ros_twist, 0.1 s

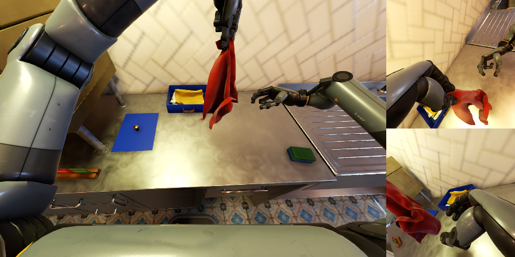R 535 -268 1121, -33 89 -31, 94 32 -8, 36, tips 16 21 124, 26 73 125, 6 73 124, -13 41 66. L 538 -95 1332, -22 -4 -98, -86 47 17, 0, tips 14 -38 124, 24 -50 124, 6 -49 125, -14 -43 56. Base. Head 0 52. Camera 126 0 1465, 62 0 -78, 0 -100 0

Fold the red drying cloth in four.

right_twist: {linear: {x: 0.024, y: 0.046, z: 0.078}, angular: {x: 0.19, y: 0.15, z: 0.39}}
right_gripper: {position: 0.036}
right_thumb: {thumb_x: 0.000, thumb_y: 0.000, thumb_z: 0.000}
right_index: {index_x: 0.000, index_y: 0.000, index_z: 0.000}
right_middle: {middle_x: 0.000, middle_y: 0.000, middle_z: 0.000}
right_ring: {ring_x: 0.000, ring_y: 0.000, ring_z: 0.000}
left_twist: {linear: {x: 0.010, y: -0.013, z: 0.003}, angular: {x: 0.01, y: 0.00, z: -0.65}}
left_gripper: {position: 0.000}
left_thumb: {thumb_x: 0.000, thumb_y: 0.000, thumb_z: 0.000}
left_index: {index_x: 0.000, index_y: 0.000, index_z: 0.000}
left_middle: {middle_x: 0.000, middle_y: 0.000, middle_z: 0.000}
left_ring: {ring_x: 0.000, ring_y: 0.000, ring_z: 0.000}
cmd_vel: {linear: {x: 0.000, y: 0.000}, angular: {z: 0.00}}
head: {pan: 0.00, tilt: 0.00}
